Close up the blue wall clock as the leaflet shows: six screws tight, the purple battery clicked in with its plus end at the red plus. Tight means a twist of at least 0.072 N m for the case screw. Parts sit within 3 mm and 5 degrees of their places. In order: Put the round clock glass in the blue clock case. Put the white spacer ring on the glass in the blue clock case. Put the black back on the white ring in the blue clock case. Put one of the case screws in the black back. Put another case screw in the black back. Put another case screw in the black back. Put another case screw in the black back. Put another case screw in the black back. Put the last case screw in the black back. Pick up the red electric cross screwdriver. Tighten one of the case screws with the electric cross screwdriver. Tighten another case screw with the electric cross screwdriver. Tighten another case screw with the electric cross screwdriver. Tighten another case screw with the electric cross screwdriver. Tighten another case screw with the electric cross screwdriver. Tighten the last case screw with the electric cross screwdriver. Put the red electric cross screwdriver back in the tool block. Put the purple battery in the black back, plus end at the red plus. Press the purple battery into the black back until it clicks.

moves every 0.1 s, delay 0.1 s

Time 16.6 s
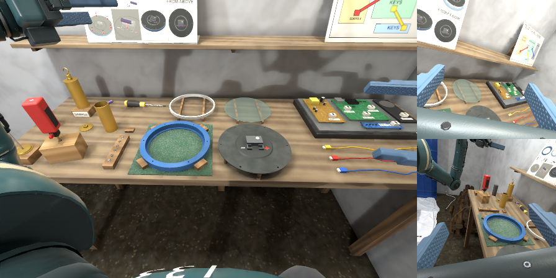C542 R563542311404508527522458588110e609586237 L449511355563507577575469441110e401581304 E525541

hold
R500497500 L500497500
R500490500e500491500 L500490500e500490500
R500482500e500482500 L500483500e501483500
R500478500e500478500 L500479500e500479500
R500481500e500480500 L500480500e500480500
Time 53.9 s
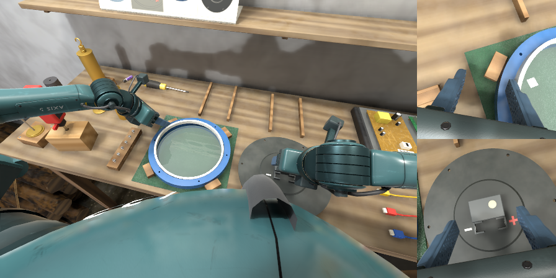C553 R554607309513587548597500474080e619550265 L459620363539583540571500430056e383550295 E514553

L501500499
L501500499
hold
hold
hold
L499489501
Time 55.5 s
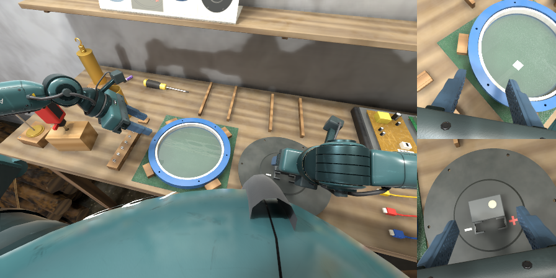C553 R554607309513587549597500474080e619550265 L452606342559578522535500406056e372539276 E514553

L496496484501510498500
L497498492500505499500
hold
L500501500
hold
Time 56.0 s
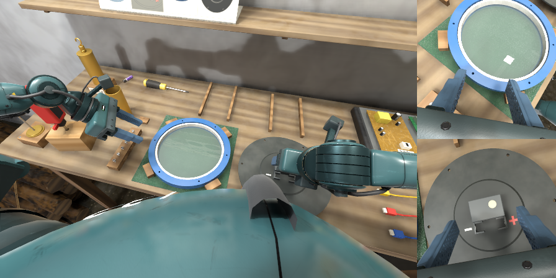C553 R554607309513587548597500474080e619550265 L450604336563577515523500403056e371538273 E514553

hold
L500500500
R501504503
R502512509
R502518512
R502520511
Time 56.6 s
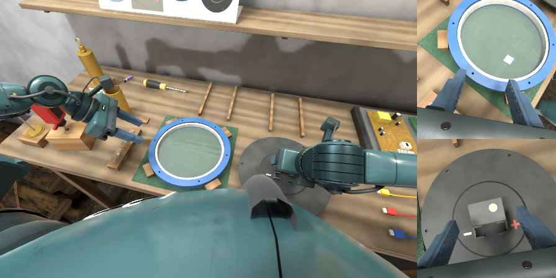C553 R555611312513587548597500474080e619552265 L450605336562577515523500403056e371538273 E514553

R501520507
R501518503
R500513501
R500506500
hold
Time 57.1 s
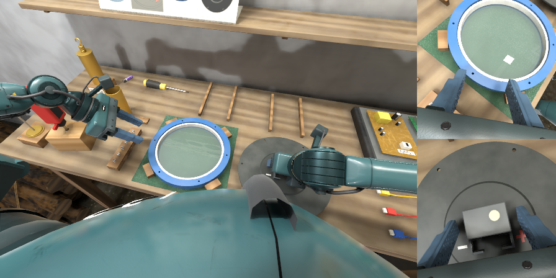C554 R555619314513587548597500475080e618556265 L450605336562577515523500403056e371538273 E514553

hold
R500499500500500500460
R500500501500500500460
R500500501500500500460
R500500500500500500460
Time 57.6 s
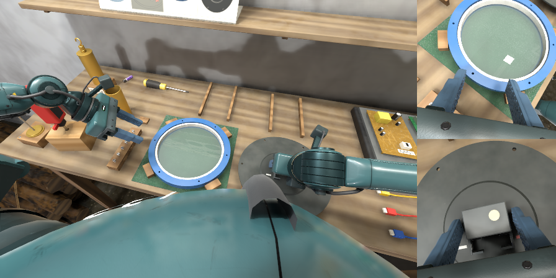C553 R555619314513587548597500475058e618556265 L450605336562577515523500403056e371538273 E514553

R500500500500500500460
R500500500500500500490
R500500500500500500490
R500500500500500500490
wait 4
R500492500
R500485500
R500483500e502489502
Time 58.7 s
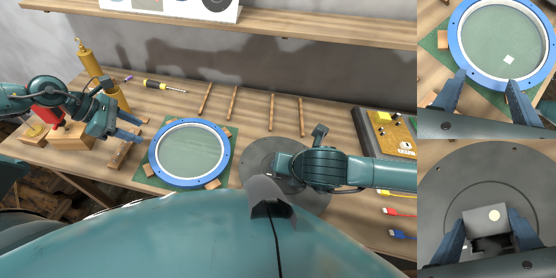C554 R555616314513587548597500475058e618555265 L450605336562577515523500403056e371538273 E514553

R500485500
R500490500
hold
hold
hold
R490500503
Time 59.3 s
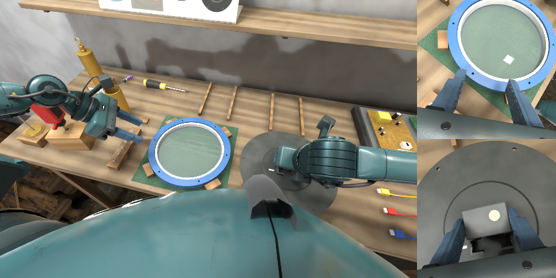C554 R555612314513587548597500475058e619552265 L450604336562577515523500403056e371538273 E514553

R479500507
R467499511
R460499514
R456500514e461506534
R455500515e459505531
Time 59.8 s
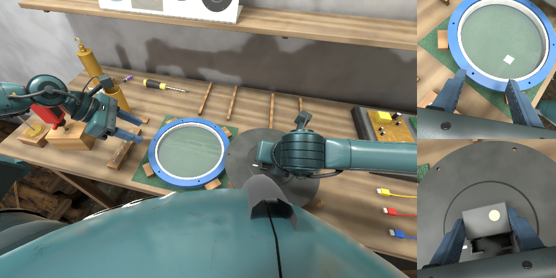C554 R540612320513587548597500474058e604556280 L450604336562577515523500403056e371538273 E514553

R455499515e459504527
R455500515
R454499515
R455500515
R456500515500499501500
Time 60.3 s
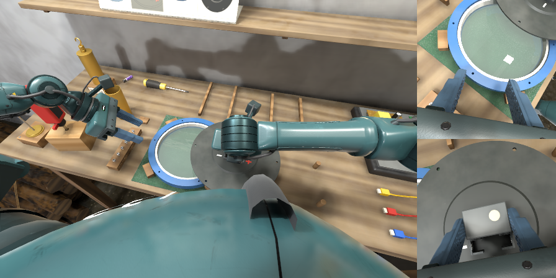C554 R516612328513586548597499474058e580559293 L450604336562577515523500403056e371538273 E514553

R457500514
R463501511
R469502509
R473502507
R475502506
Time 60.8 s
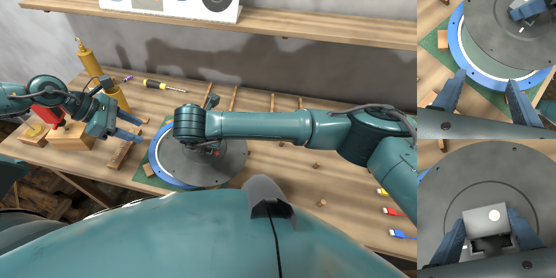C554 R495613335513587549597500475058e561560296 L450604336562577515523500403056e371538273 E514553

R479502505500500500500
R482502504
R489501503
hold
hold
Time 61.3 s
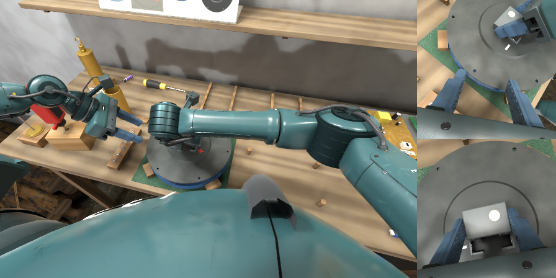C554 R486614338513587548597500475058e553561296 L450604336562577515523500403056e371538273 E514553

hold
R500501499
R500503500
R500504500
R500504500
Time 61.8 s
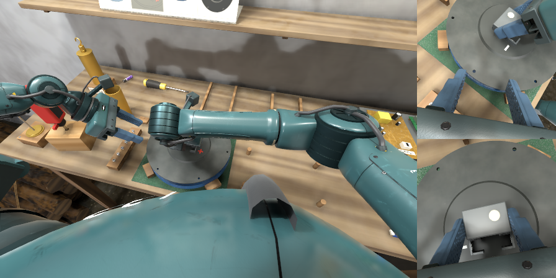C554 R486615338513586549597500475058e553561296 L450604336562577515523500403056e371538273 E514553

R500505500
R500505500
R500505500
R499504500
R500504499500501500500
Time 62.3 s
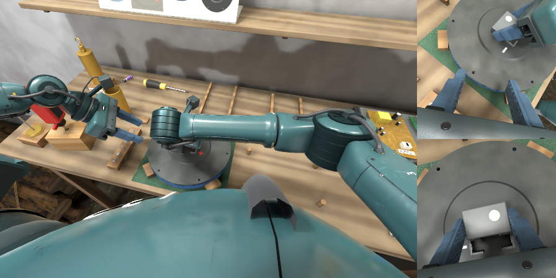C554 R486618338513587549597500475058e552562295 L450604336562577515523500403056e371538273 E514553

R500505499
R500505499
R500499500
hold
R500500500
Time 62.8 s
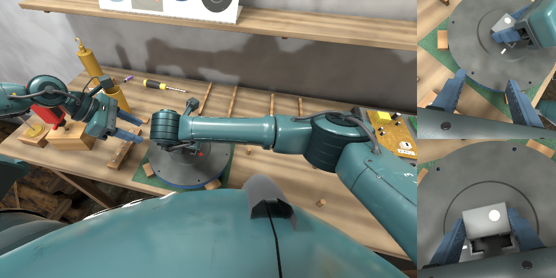C554 R486619338513586549597500474058e552563295 L450605336562577515523500403056e371538273 E514553

hold
hold
hold
R500500500499500500519
hold
hold
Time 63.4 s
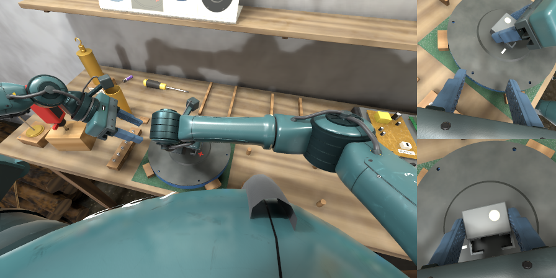C553 R486619338513586548597500474068e552563295 L450604336562577515523500403056e371538273 E514553

hold
hold
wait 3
R500497499 L500500500500499500503
R500488499 L498501499499497501500
R501478500 L496501498497495503494
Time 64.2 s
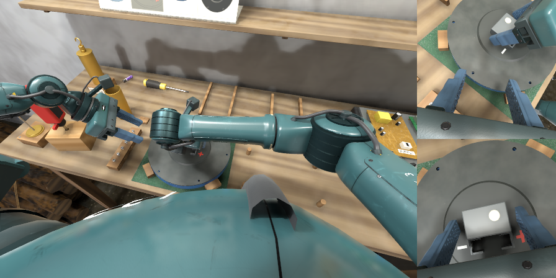C554 R486618337513587548597500474077e552562296 L450604336562577516525500403059e371538273 E514553

R507472500 L494501498496493504500
R516473499 L493502497496491505493
R530482498 L493503496495490505500
R541491496 L493502496495489505497
R547496496500500500500 L492502497494489506500
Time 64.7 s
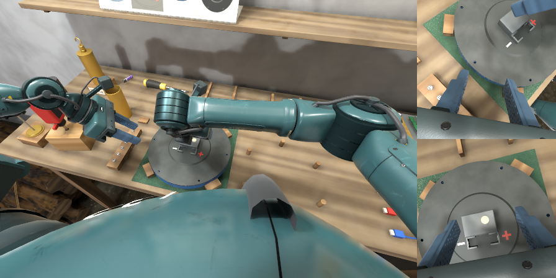C553 R496606336513587548597500474077e565557297 L447606335553583518540495408046e370537271 E514553

R548497496 L491503496494489506500
R547497495500500500500 L491503496495489506500
R548497493 L492502495495489506495
R547498492 L492502496495490506500
R547498491500499500500 L492503496494490506497
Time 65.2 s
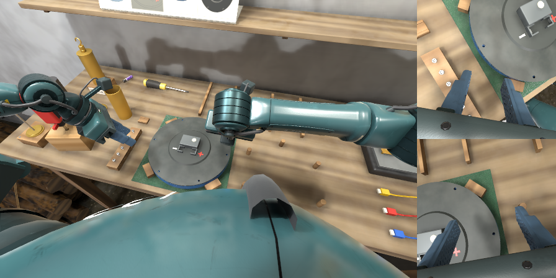C553 R522604333512587548597500474077e591555289 L442607332540590519558491419041e370536270 E514553

R546497490 L492503495494489505500
R547497488500499499500e542491472 L492502495495489505500
R546498486500499499500e540490469 L491502495495489506500
R545498485e538491465 L491502496494489506495
R546498485500499500500e536492460 L492502496494489506500
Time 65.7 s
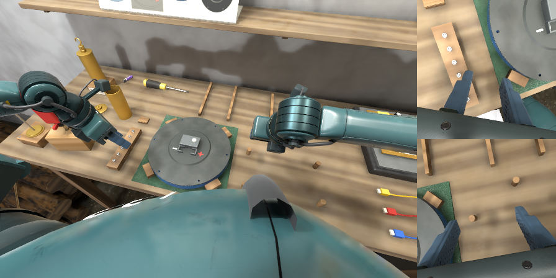C553 R547602326512586549597500477077e613551273 L437608330527595516575490434034e370536271 E514553

R545497485500498500500e534492456 L492502495495489506500
R545498485e530491454 L492502495495490506500
R545498485500499499500e527489452 L492502495494490506495
R545498485e523489450 L491502495494489506500
R546497484499499500500e519488447 L491502494495489506497
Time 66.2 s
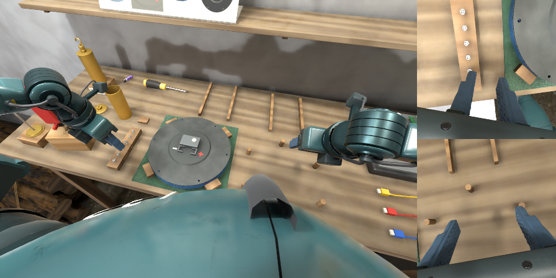C554 R571601318511586549598500479077e629546247 L433609327514599510587493452028e371538274 E514553

R546497485499498500500 L492502494495489505500
R545497485 L492503494494489505500
R544498485500499500500 L492505495495490505500
R545498485500499500500 L494510496496492505497
R544497485 L496516497497494504500
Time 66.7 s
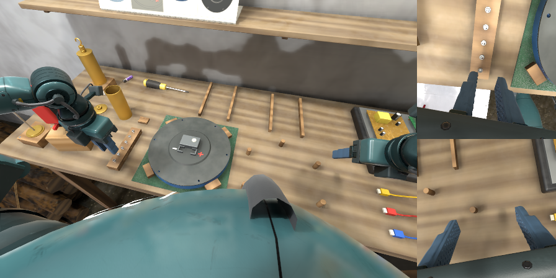C554 R596600309509587549598500482077e633540219 L429611324503600503596498470022e372539276 E514553

R538497487500499499500 L497519498498496502500
R529498490 L498518499
R519499494500499500500 L500513500
R510500497
L500501500
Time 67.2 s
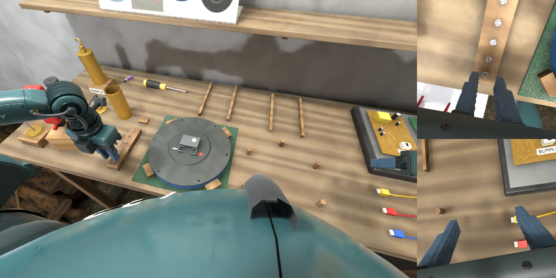C553 R612599303508587549599500483077e632537207 L428620324500600500597500475022e373541278 E514553

hold
hold
L500505501
L499509501
L499510501
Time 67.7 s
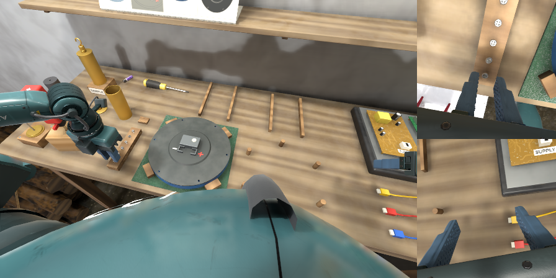C553 R612599303508587549599500483077e632538207 L428621324500600500597500475022e373542279 E514553

L499509500
L499506500
hold
hold
L500500500500500500478
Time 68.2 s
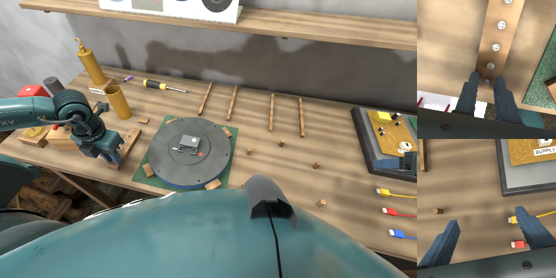C553 R612599303508587549599500483077e632538207 L427624324500600500597500475022e373542279 E514553

hold
hold
hold
hold
hold
L500490500
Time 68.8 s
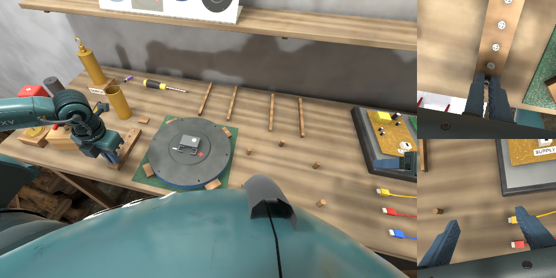C553 R612599303508587549599500483077e632538207 L427624324500600500597500475008e373542279 E514553

L502480499
L511476496
L523478493
L534487489
L540496487
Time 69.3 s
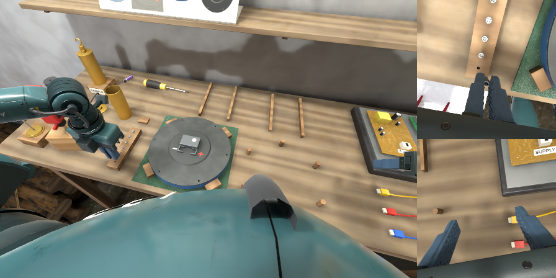C553 R612599303508587549599500483077e632538207 L434614322500600500597500475008e374543282 E514553

L544500486
L544500486e521517533
L541500486e524513533
L537500488e525514530
L527505491
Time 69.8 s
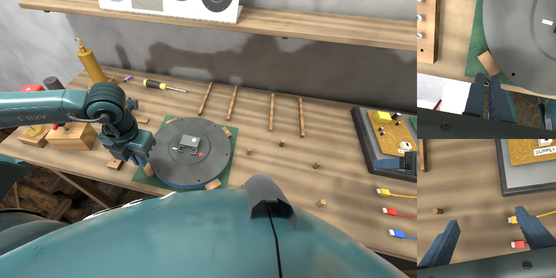C553 R612599303508587549599500483077e632538207 L457614314500600500597500475008e385551299 E514553

L515508495
L506506498
hold
hold
hold
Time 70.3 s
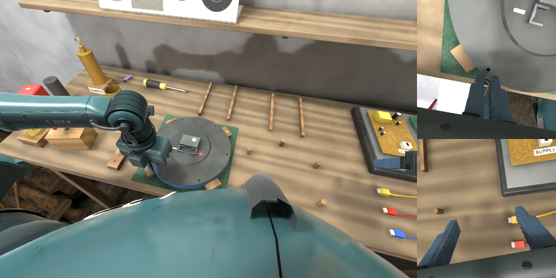C553 R612598303508587549599500483077e632537207 L463616312500600500597500475008e389554302 E514553

L500501501
L501503502
L501504503
L501504504
L501504503
L501504502
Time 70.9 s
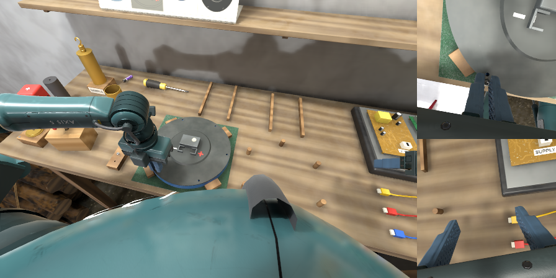C553 R612598303508587549599500483077e632537207 L463618314500600500597500475008e389555302 E514553

L500504501
L500505501
L500505500
L500505500
L500505500
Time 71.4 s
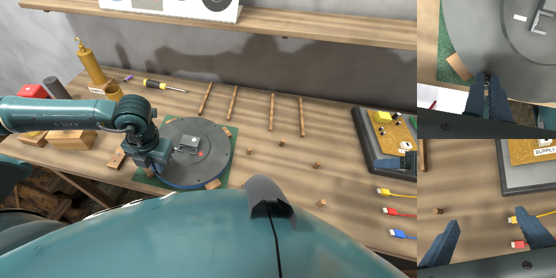C553 R612598303508587549599500483077e632537207 L463620314500600500597500475008e390556302 E514553

L500507500
L500500500
hold
hold
hold
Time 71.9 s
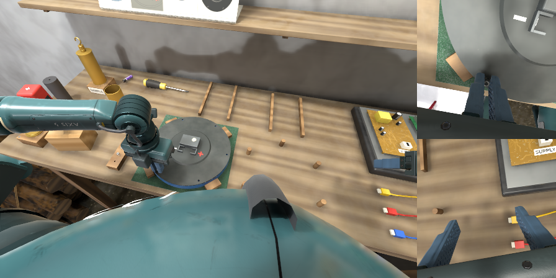C553 R612598303508587549599500483077e632537207 L464620314500600500597500475008e390556302 E514553

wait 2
L500499499
L499499498
L499501499
L500503500
L500503500
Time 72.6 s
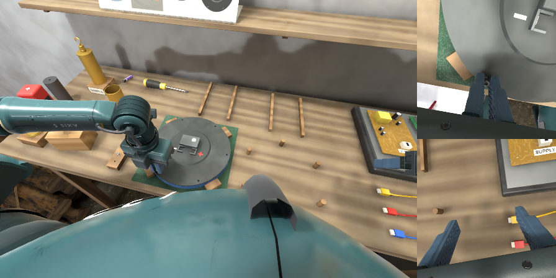C553 R612598303508587549599500483077e632537207 L463620314500600500597500475008e390556302 E514553

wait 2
L500500500
L500499500
L500499501
L501499503
L501501503
L500503501
L500503500
